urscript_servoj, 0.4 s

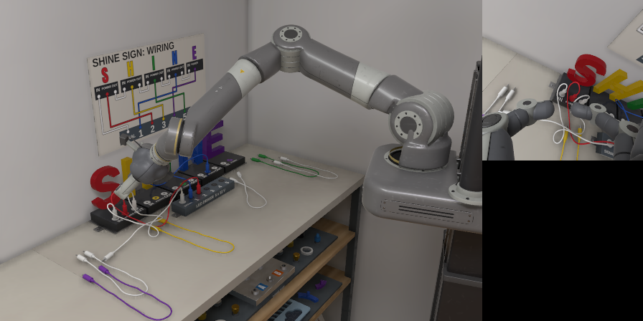R joints 24 69 65 99 77 -80 17, 794 140 184, 73 -21 -65, -2 -96 29, 23, tips 0 -24 158, 30 125 157, 0 22 160, -30 125 157. Torso joints 878. Base. Camera 57 1248 804, 31 -86 -40, -94 -34 -1
servoj([0.4134, 1.2093, 1.1369, 1.7254, 1.3366, -1.3931, 0.2930])
rq_move(217)
set_thumb([0.000, -0.024, 0.158])
set_index([0.030, 0.125, 0.157])
set_middle([0.000, 0.022, 0.160])
set_ring([-0.030, 0.125, 0.157])
set_torso([0.878])
set_base([0.000, 0.000, 0.0000])

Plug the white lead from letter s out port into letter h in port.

servoj([0.6610, 1.2664, 1.1744, 1.8252, 0.9779, -0.7636, -0.2749])
set_index([0.030, 0.126, 0.157])
set_middle([0.000, 0.022, 0.161])
set_base([0.000, 0.000, -0.0002])
